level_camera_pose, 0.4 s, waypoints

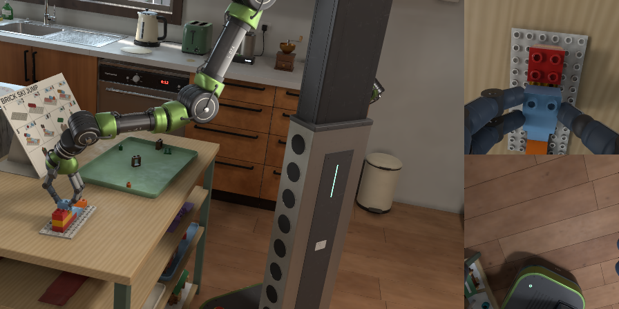R 609 716 2170, 3 100 7, 92 0 -39, 126, tips 0 -75 146, 12 74 147, -12 74 147. L -402 727 1307, 6 100 -1, -99 6 12, 25, tips 0 21 145, 12 -21 146, -12 -21 146. Base. Camera 814, 4 38 93, 99 -12 0
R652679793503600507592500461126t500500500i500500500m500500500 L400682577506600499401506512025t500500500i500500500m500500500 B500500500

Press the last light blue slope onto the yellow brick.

L400686576506600498401506513011t500479492i500522491m500520492
